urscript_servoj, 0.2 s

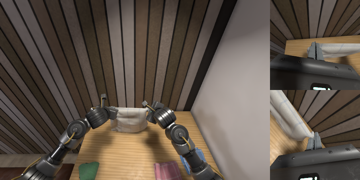R joints 23 7 -29 108 -5 -71 -32, 633 -84 1078, 79 22 -57, 60 -41 69, 2. L joints 28 18 -32 110 -23 -72 45, 634 135 1078, 80 -15 -58, -26 -96 -11, 2. Torso joints 901. Base. Head 0 38. Camera 138 0 1609, 79 0 -62, 0 -100 0
servoj([0.4086, 0.1190, -0.5071, 1.8815, -0.0953, -1.2448, -0.5591]) # right
rq_move(251) # right
servoj([0.4910, 0.3182, -0.5584, 1.9168, -0.4076, -1.2523, 0.7860]) # left
rq_move(250) # left
set_torso([0.901])
set_base([0.000, 0.000, 0.0000])
set_head([-0.0003, 0.6643])

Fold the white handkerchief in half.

servoj([0.3427, 0.1176, -0.5015, 1.9057, -0.1075, -1.2563, -0.5589]) # right
rq_move(254) # right
servoj([0.3804, 0.2350, -0.3866, 1.9345, -0.6037, -1.2524, 0.8149]) # left
rq_move(255) # left
set_base([0.000, 0.000, 0.0003])
